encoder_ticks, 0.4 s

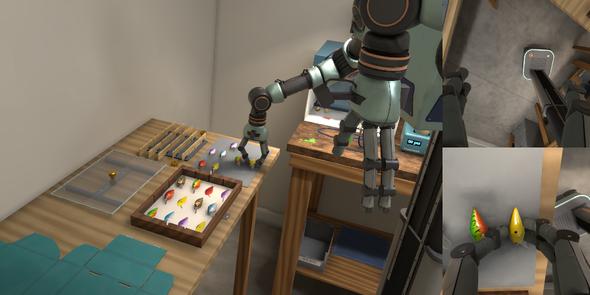R joints -25 48 93 48 -67 -151, 292 -486 18, 0 0 -100, -89 45 0, 19, tips 0 -19 146, 12 16 147, -12 18 148. L joints 11 117 140 -63 78 -46, 314 326 461, 0 0 -100, 0 -100 0, 126, tips 0 75 145, 12 -74 147, -12 -74 147. Torso joints 934. Base. Camera 576 833 763, -11 -88 -46, -99 9 7
1762,2599,3108,2590,1289,333,19,0,-19,146,12,16,147,-12,18,148,2177,3380,3638,1328,2933,1525,126,0,75,145,12,-74,147,-12,-74,147,934,0,0,2048

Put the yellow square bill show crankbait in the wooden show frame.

1762,2598,3108,2589,1289,332,2,0,-4,140,12,7,143,-12,6,143,2178,3378,3638,1327,2934,1525,126,0,75,145,12,-74,147,-12,-74,147,934,0,0,2048
